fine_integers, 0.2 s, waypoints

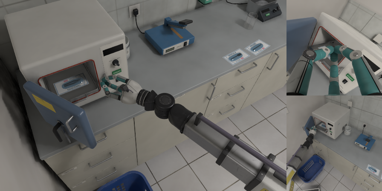R 387 811 350, 20 98 0, 98 -20 0, 1, tips 0 -10 147, 7 4 147, -7 4 147. Camera -123 509 989, 60 18 -78, 27 -96 -1
38689,81144,35042,-13548,-11093,-13503,94,0,-960,14659,690,357,14743,-717,361,14742

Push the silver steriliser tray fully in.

38687,81164,34624,-13542,-11093,-13507,0,0,-460,14659,342,195,14698,-365,202,14696
